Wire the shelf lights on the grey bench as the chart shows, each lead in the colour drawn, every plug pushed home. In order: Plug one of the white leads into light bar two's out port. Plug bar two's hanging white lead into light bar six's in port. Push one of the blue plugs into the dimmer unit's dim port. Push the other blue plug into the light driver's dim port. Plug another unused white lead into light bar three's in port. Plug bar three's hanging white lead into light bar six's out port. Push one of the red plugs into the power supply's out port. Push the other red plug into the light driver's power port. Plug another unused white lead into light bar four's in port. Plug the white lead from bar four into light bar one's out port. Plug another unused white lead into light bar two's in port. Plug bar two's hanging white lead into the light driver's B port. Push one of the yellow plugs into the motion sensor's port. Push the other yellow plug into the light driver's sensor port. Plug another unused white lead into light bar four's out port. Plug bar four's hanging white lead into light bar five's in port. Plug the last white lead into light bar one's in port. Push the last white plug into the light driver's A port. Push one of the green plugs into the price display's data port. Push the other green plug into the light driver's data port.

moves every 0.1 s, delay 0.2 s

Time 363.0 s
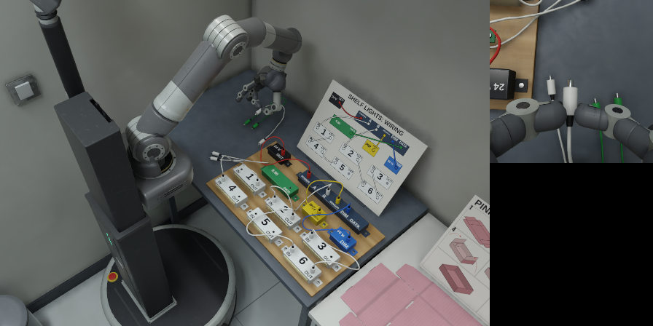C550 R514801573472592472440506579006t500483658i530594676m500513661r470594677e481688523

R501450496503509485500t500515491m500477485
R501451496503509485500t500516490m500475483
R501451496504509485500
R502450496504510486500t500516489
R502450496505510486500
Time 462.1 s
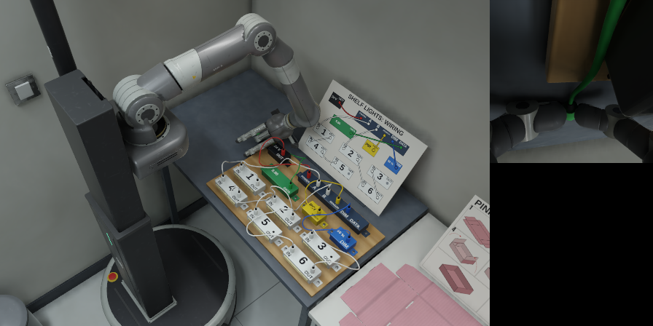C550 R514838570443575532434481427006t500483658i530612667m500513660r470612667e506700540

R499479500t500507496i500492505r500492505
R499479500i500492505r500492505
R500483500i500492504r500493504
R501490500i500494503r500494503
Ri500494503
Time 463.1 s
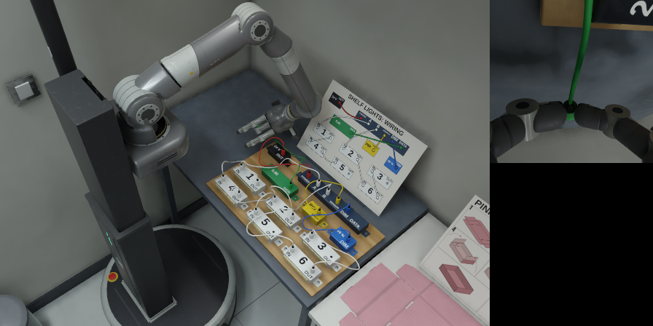C550 R514827570443575533434481427006t500483658i530595676m500513660r470596676e503691540

R505464501501496495500
R507455501501495493500
R508450502502494493500t500508496m500486492
R509447502503493492500t500510495m500484491
R510446501503492491500t500511494m500482489
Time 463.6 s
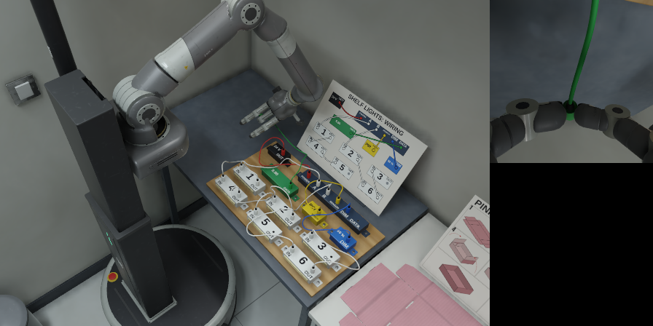C550 R518807571449580531438490422006t500483658i530595676m500513660r470595676e494673538

R509447500504492490500t500513493m500479487
R507449500505492488500t500514491m500477485
R507452498506491486500t500516490m500475483
R508460493507491486500t500514491m500477484r500499500
R509468486506491486500t500516490m500475483
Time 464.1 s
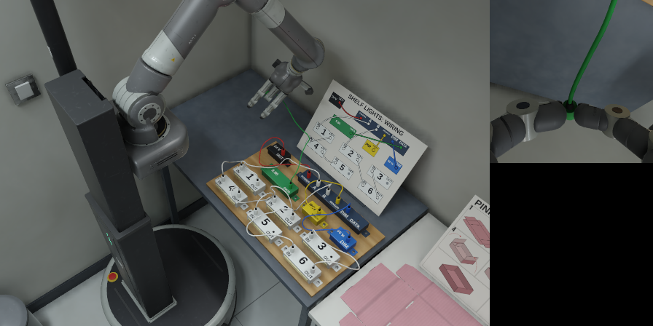C550 R523778571464588531451511414006t500483658i530595676m500513661r470595676e478650530

R511475478505492485500
R511480472505492484500
R512485465504492484500
R513489460503492484500
R515493456502492484500
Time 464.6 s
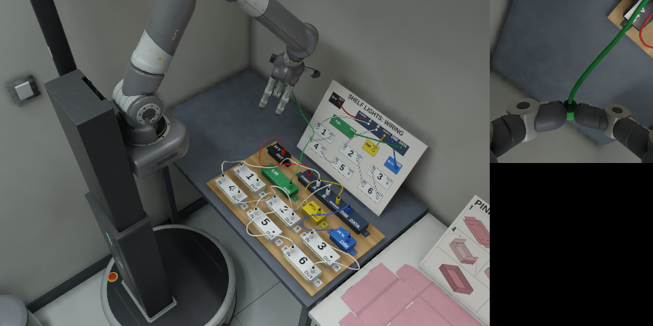C550 R529765557486592536472532409006t500484658i530595676m500513661r470594677e465638516

R516494453502492484500
R517493452502492484500
R519492451502491485500
R522489452502490486500
R525487453503490487500
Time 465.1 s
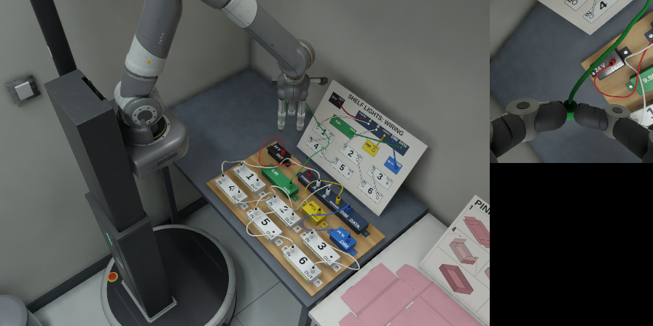C550 R539761531508591540499540409006t500484659i530595676m500513661r470594676e458633504

R527485455503489489500
R528483457503488491500
R530481459503488491500
R531482459504487491500e522510478
R531487459504487490500
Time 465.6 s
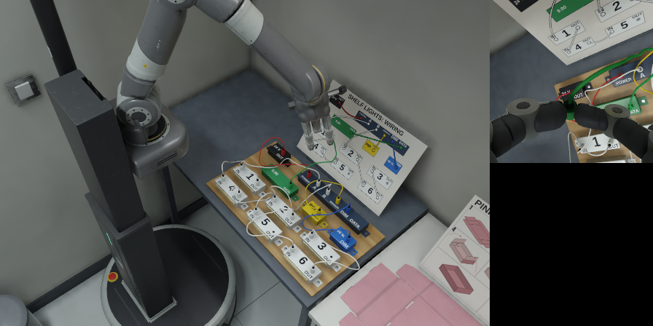C550 R554752507517586548528543414006t500484659i530595676m500513661r470594676e464635494

R532493460504487489500
R530502465503487488500
R529510468502488486500
R526518471502489485500
R524525473501490484500
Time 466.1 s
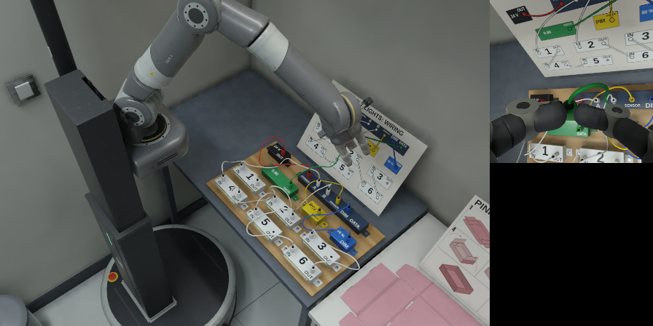C550 R571750486521578558558538428006t500484659i530595676m500513661r470594676e479644481

R524532477500491483500
R523537479499492484500
R521543479499493485500
R519546480499494486500
R516549482499495489500
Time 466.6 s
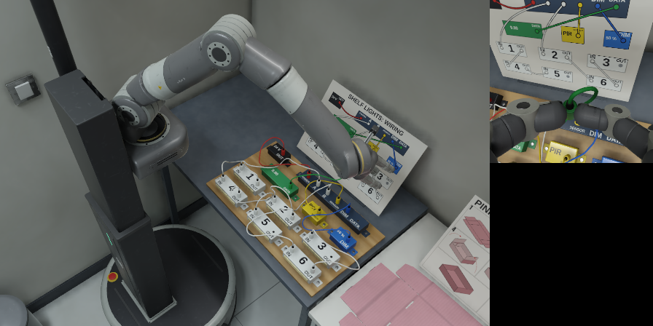C550 R584768472532571563579518441006t500484659i530595676m500513661r470594676e492660465

R513551485499497491500
R510552488499499493500
R508552490499500495500
R506551493499500497500
R504547496499500498500
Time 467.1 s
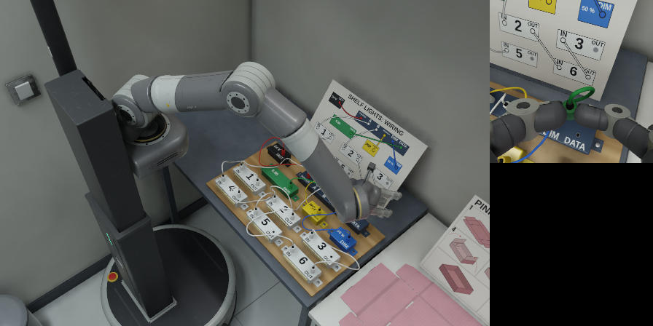C550 R591796463538566565584504447006t500484659i530595676m500513661r470594676e501682452

R501538499
R499527501
R499513501
R499504501t500514491i500499501m500477484
Rt500511493i500497502m500482488r500498501
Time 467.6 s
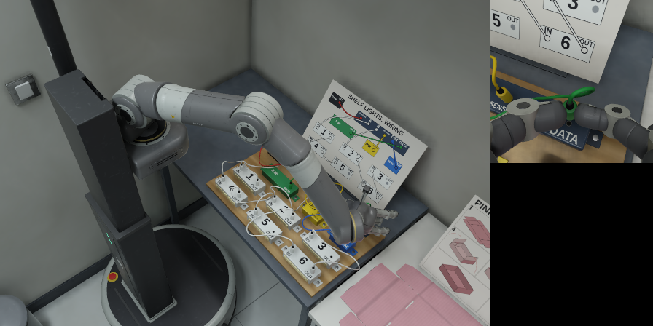C550 R592813462539565565585503447006t500484659i530595676m500513661r470594676e505696449

Rt500508495i500496502m500487492r500496501
Rt500507495i500498501r500498501
R500500500i500501500r500501500
Ri500502499
hold
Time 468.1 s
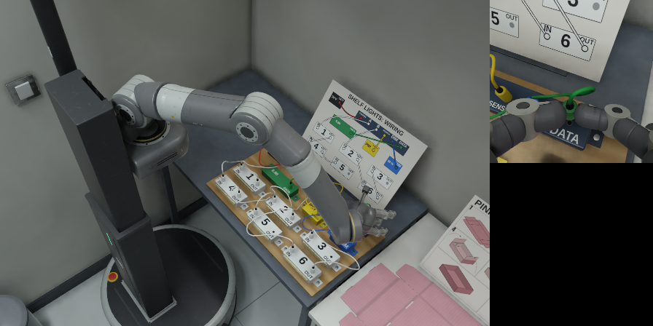C550 R592813462539566564584502447006t500483658i530593677m500512661r470593677e505696449

hold
R499513500502500499500
R499524500
R499521500502500500500t500508495i500501500r500501499
R500510500m500487493
R500506501500500499500
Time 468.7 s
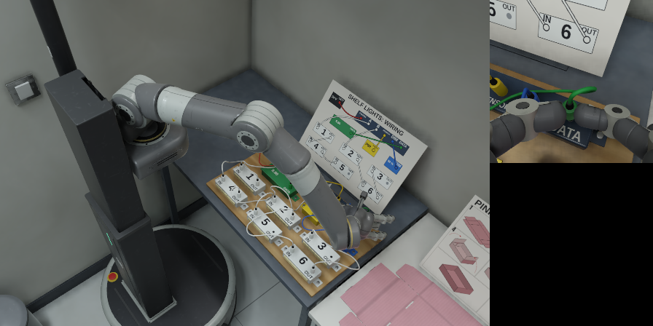C550 R592821462539564566585503447006t500483658i530594677m500512661r470594677e506703447

R500505501
R500505500
R500503500
R499502500t500509495m500486492
Rt500511494m500483490
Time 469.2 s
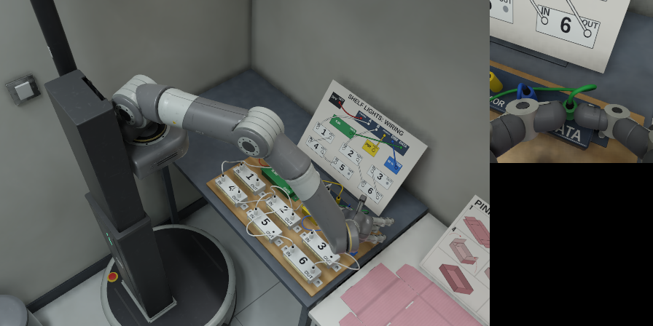C550 R592823462540563566585503447006t500483658i530595677m500512661r470595676e506705446

Rt500512493m500481488
Rt500514492m500479486
Rt500516490m500475483
R500502500t500517490
R500504501m500474483
R500505501m500474482
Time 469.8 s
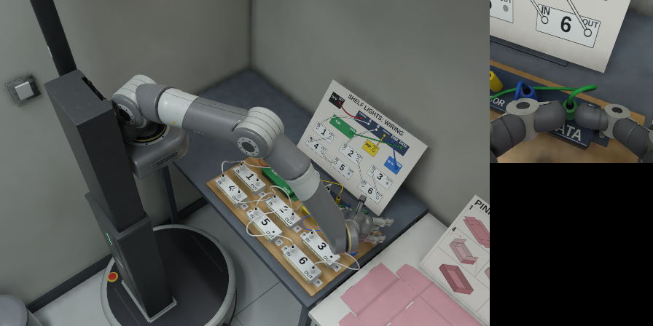C550 R592823462540563566585503447006t500483658i530595677m500513661r470595676e506705446

R500506500
R500506500
R500507501
R500508501
R500509501
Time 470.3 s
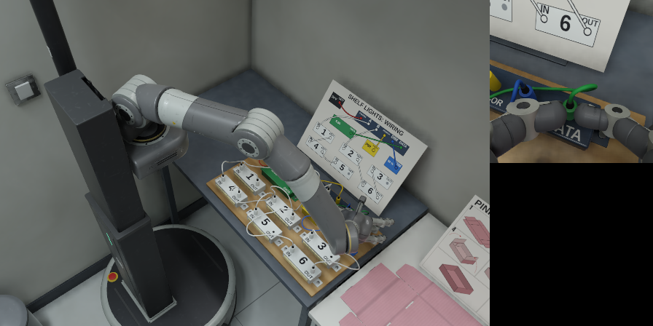C550 R592824462540563566585503447006t500484659i530595677m500513661r470595676e506707446

R499509501
R499509500
hold
hold
hold
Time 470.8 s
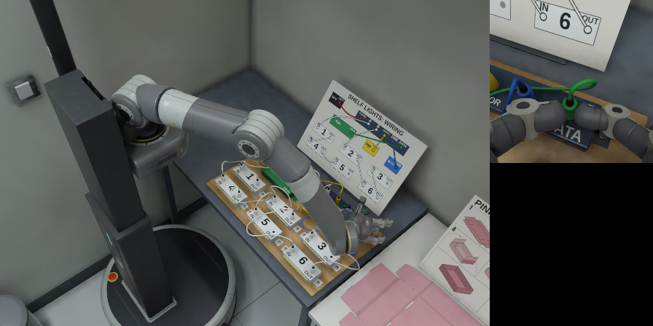C550 R592826463540563567585503447006t500483659i530595677m500512660r470595676e507708446

hold
hold
hold
hold
R500502501
R500501501t500517489i500500499m500475483
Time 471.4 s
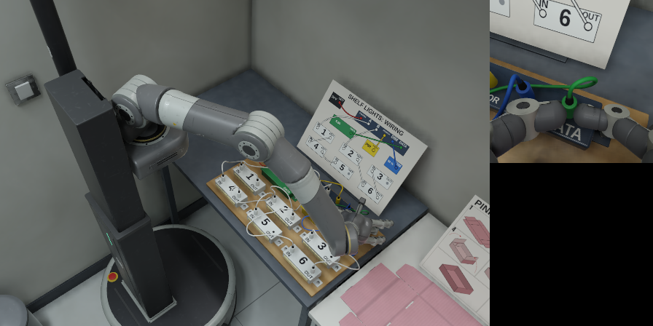C550 R592826463540563566585503447005t500483659i530595677m500512660r470595676e507708446

Rt500512492i500508496m500482488r500508496
Rt500502496i500520489m500497496r500517491
Rt500495499i500527483m500507500r500523487
Rt500494499i500521485m500509500r500517489
Rt500493501i500511491m500509501r500514489
Rt500496500i500505495m500504500r500505496
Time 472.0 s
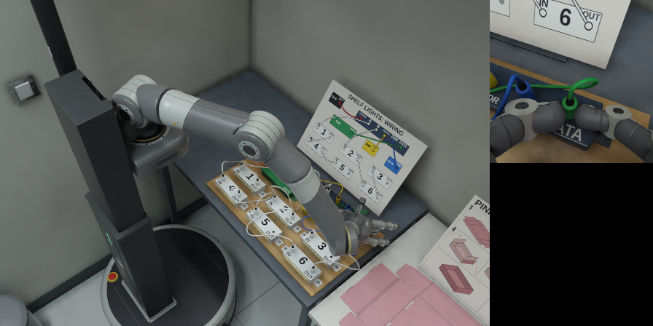C550 R592827463540564566585503447013t500481658i530620662m500517660r470617663e507708446

Rm500501500r500509492
Rr500505496
Rr500503497
hold
Rr500501499
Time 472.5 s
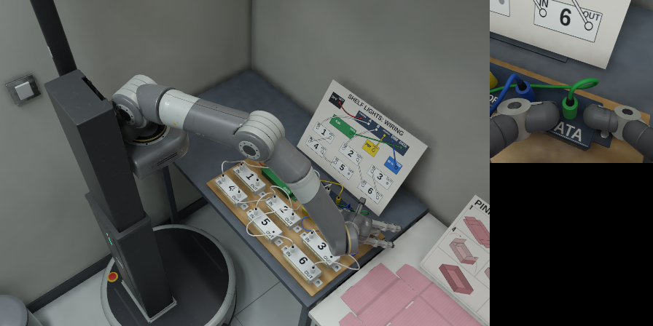C550 R592827463540564566585503447021t500477657i530624657m500521660r470624657e507708446

Rt500501500r500503497
hold
R500498501499499500500
R501496503498499500500
R502496503497499499500
R502497503
R502498502499499500500
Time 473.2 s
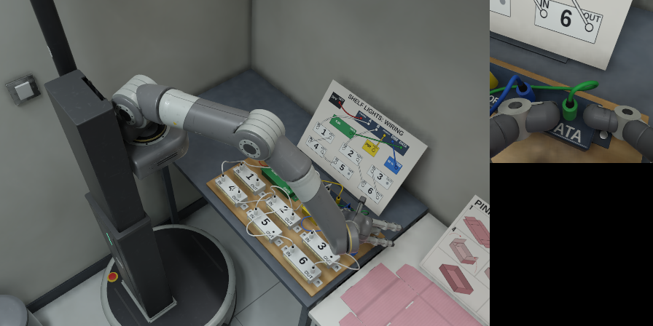C550 R593826463539565565585501448020t500477657i530624657m500521660r470622659e507706447

Rt500500501
hold
hold
Rt500504500m500496500r500502498
Rt500505500m500495500
Rt500505500m500495500
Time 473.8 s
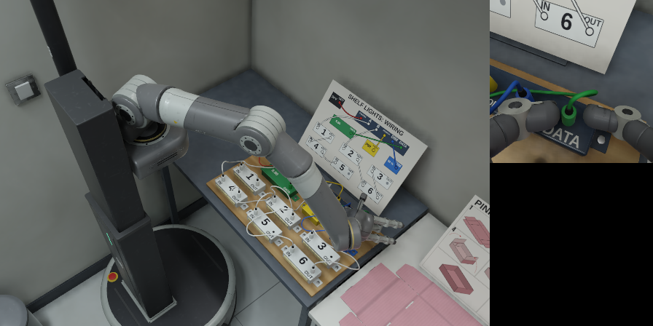C550 R593825464538566565586500449020t500477658i530624657m500521660r470622659e507706448

Rt500499500m500495500r500503497
Rm500495500
Rt500499500m500499500
Rt500507497i500497503m500491495r500502498
Rt500513493i500495504m500483489r500499501
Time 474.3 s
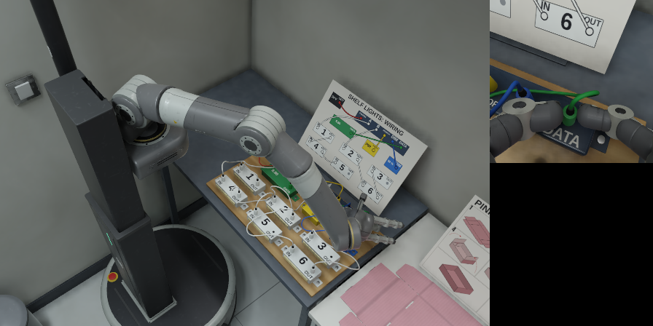C550 R593825464539566565586500449011t500479658i530624657m500514660r470621661e507706448

Rt500517490i500493506m500477484r500495504
Rt500516491i500492506m500477485r500493505
Ri500492506r500492506
Ri500492506r500492505
Ri500492505r500492505
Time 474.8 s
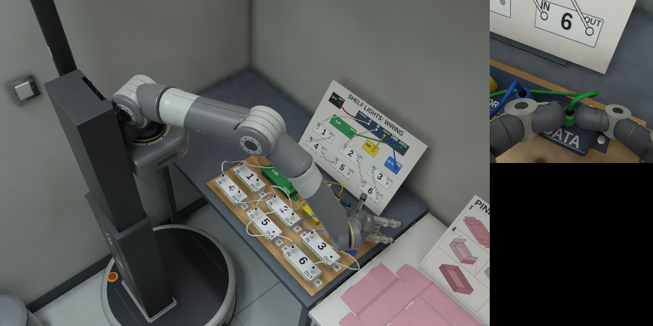C550 R593825464538566565586500449007t500483657i530616663m500513659r470614666e507706448

Rt500516491i500492505m500476485
R500501500i500492505r500493504
R500502501i500492505r500493504
R500504501i500492504
R500505501i500492504r500496502
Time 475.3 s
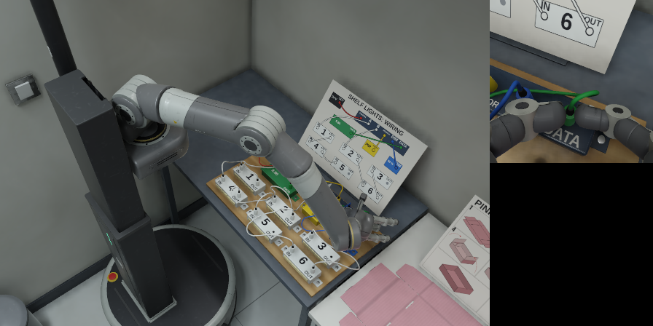C550 R593825464539566565586500449007t500483658i530605671m500513660r470603672e507706448

R500507501
R500508501
Ri500498501r500498501
hold
hold
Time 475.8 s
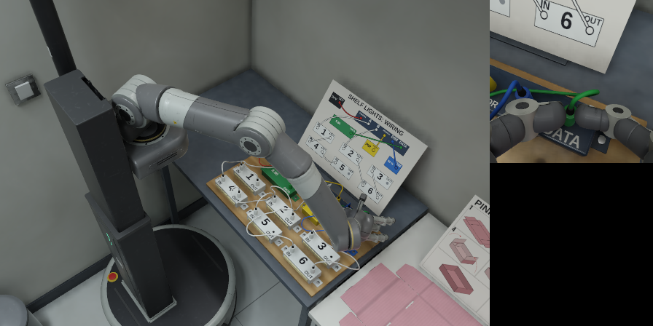C550 R593826464539566565586500449007t500483658i530596676m500513659r470598675e507707448

R500505500
R500504500
Rt500511494i500507496m500483490r500507496
Rt500502498i500517491m500496497r500519488
Rt500496500i500523487m500506500r500521487
Rt500495501i500520487m500507501r500518488
Rt500495501i500514489m500507501r500512490
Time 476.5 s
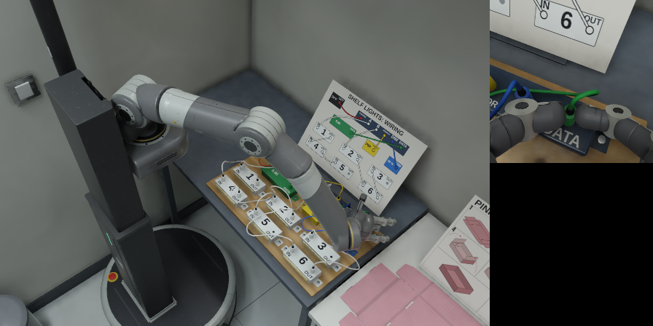C550 R593826464539566565586500449009t500482657i530610668m500514659r470613666e507707448

Rm500504501
Rm500501500
Rt500499500i500504496r500505496
Rt500501500
Rt500501500
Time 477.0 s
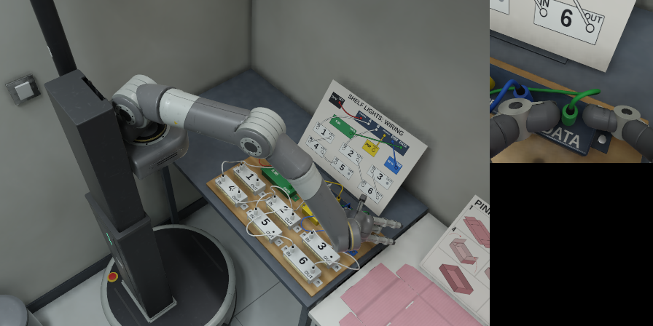C550 R593827464538566565586500449020t500477658i530622660m500520660r470621660e508707448

Rr500501499
hold
R499498500t500498500m500501500
R498490497
R496481493
R490474484m500501500
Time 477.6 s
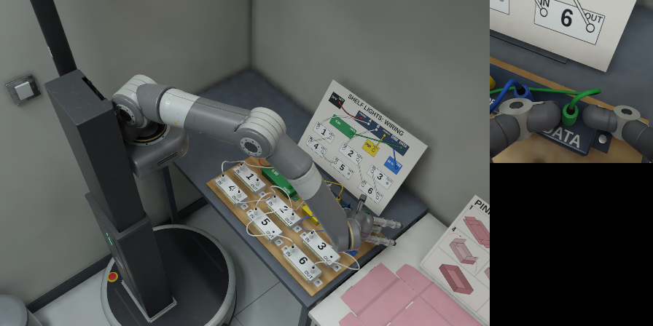C550 R593826464538566565586500449020t500478658i530622660m500520660r470625657e507706448

R485469480t500496500m500504500
R480464488t500490500m500510500
R477461502
R476462517m500507500
R476464526
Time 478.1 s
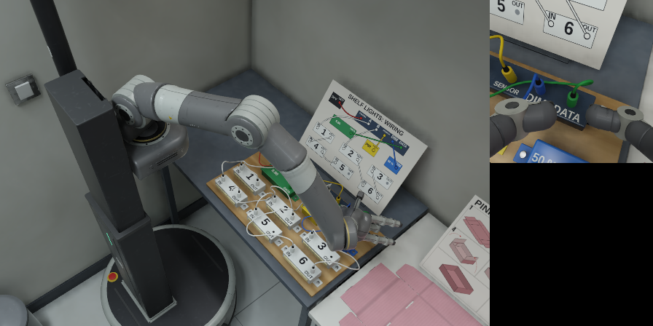C550 R585809457539566564586500448032t500471658i530622660m500527660r470625657e500687446

R477465530
R477465530
R476465530
R476465530
R477465531
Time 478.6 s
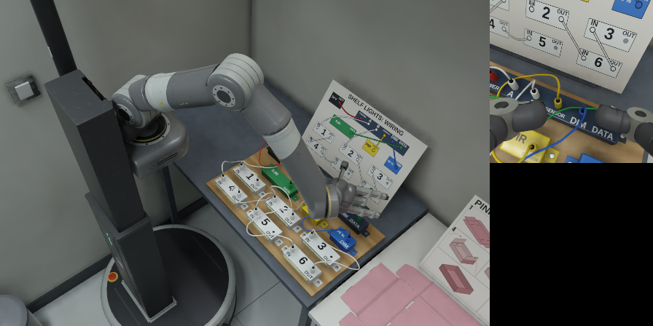C550 R572789472540566564585500448042t500466658i530622660m500532660r470625657e489663454

R477466530
R478468528
R481471525
R485478520
R490485514
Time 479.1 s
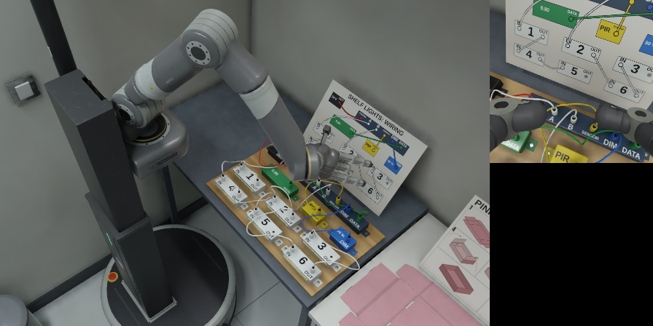C550 R560770488539566564585500448042t500466658i530622660m500532660r470625657e475645466

R495492507
hold
hold
hold
hold
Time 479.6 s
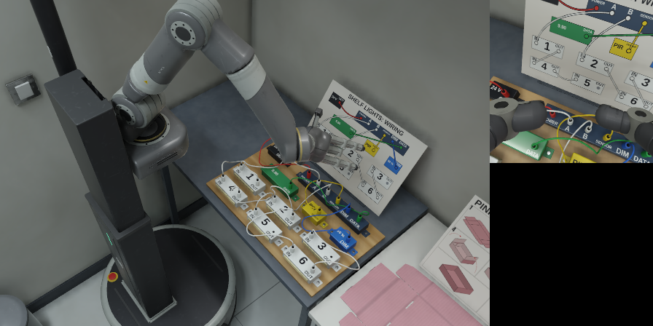C550 R556765493539566565586500449042t500466658i530622660m500532660r470625657e471642469

hold
hold
hold
hold
hold
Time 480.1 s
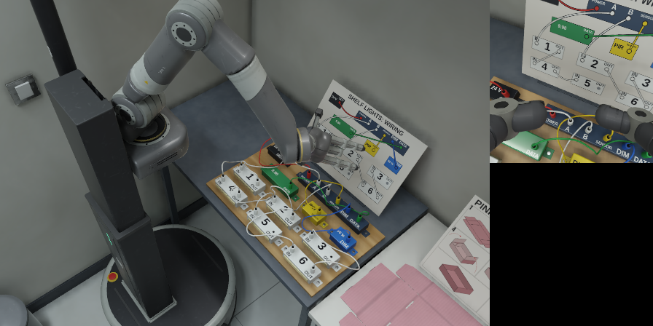C550 R556765493539566565586500449042t500466658i530622660m500532660r470625657e471642469

hold
hold
hold
hold
hold
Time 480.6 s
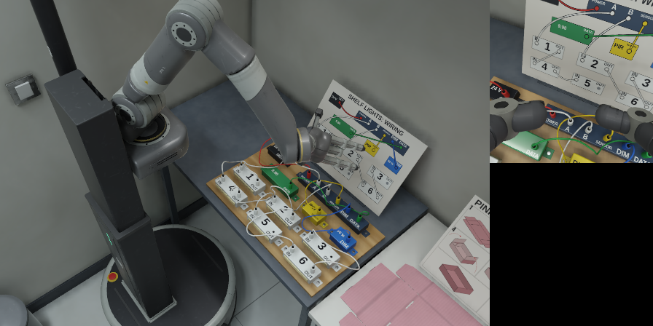C550 R556765493539566565586500449042t500466658i530622660m500532660r470625657e471642469

done
